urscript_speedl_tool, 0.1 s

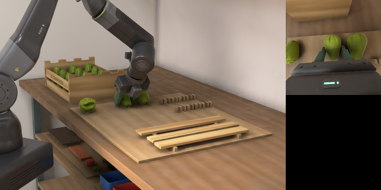R -60 476 1627, -29 80 53, 88 0 48, 50. Camera 505, 0 27 96, 100 -1 0

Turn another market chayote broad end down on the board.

speedl(in_tool([0.009, 0.005, -0.021, -0.01, -0.25, 0.00]), a=5)
rq_move(151)
